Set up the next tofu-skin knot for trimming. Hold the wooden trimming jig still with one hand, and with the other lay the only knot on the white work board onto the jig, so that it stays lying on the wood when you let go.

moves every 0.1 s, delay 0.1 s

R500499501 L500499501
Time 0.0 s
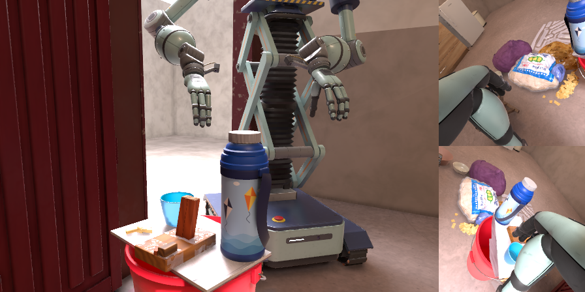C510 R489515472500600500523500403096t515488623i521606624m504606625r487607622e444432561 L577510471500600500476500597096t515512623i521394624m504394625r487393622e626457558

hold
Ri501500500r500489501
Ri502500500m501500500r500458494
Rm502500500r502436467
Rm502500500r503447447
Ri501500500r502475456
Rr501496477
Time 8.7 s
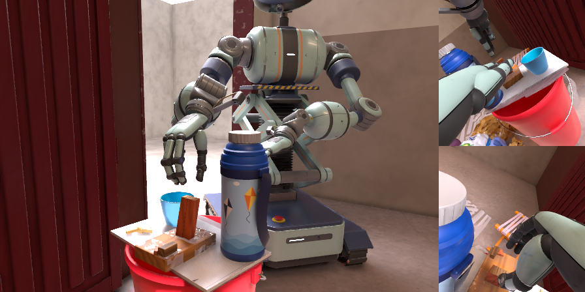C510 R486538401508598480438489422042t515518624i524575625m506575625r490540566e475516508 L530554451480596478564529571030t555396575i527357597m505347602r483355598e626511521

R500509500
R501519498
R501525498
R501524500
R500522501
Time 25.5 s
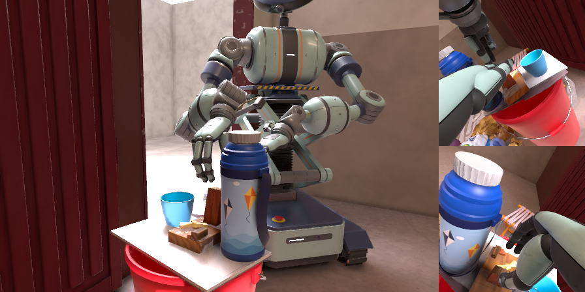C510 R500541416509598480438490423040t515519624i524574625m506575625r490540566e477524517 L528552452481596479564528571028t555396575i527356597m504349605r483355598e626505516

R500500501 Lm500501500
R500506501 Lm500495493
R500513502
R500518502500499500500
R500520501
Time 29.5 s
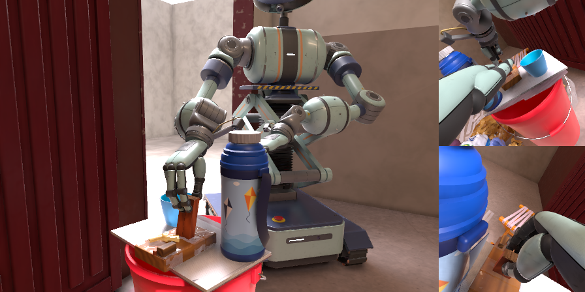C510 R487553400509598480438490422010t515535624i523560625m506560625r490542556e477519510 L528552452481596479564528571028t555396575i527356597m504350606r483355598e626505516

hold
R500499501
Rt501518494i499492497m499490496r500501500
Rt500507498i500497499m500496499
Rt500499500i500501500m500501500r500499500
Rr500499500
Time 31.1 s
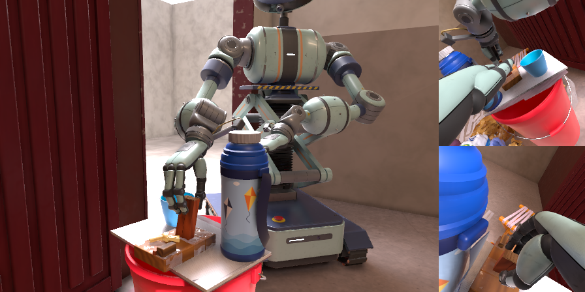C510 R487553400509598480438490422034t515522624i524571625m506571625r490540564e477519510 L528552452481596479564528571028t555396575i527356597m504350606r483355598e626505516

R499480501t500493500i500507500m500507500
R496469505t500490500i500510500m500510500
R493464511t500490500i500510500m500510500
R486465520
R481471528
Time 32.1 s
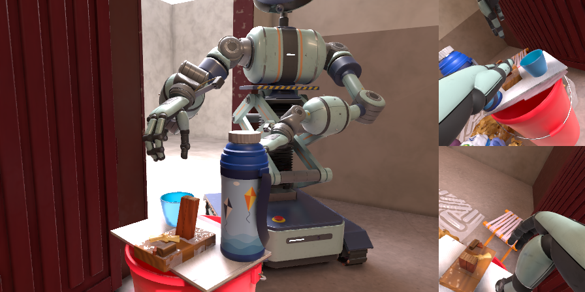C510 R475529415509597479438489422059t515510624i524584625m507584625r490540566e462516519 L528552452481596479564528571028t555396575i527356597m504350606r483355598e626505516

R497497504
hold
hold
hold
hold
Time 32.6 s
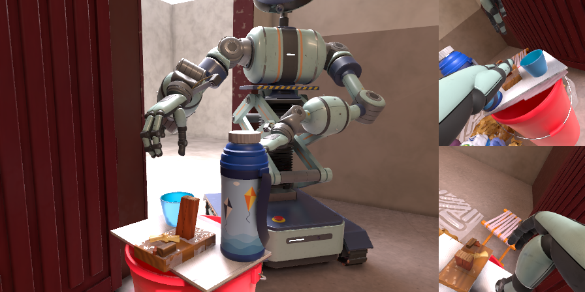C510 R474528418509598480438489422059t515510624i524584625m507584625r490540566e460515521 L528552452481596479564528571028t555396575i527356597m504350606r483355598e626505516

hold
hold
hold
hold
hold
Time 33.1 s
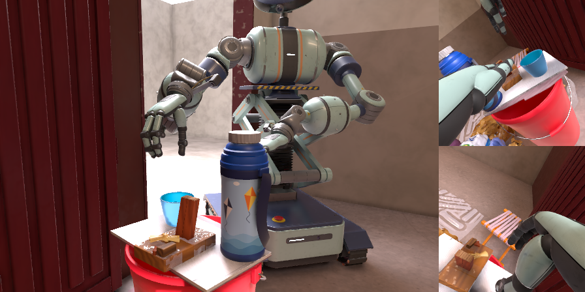C510 R474528418509598480438490422059t515510624i524584625m507584625r490540566e460515521 L528552452481596479564528571028t555396575i527356597m504350606r483355598e626505516

done
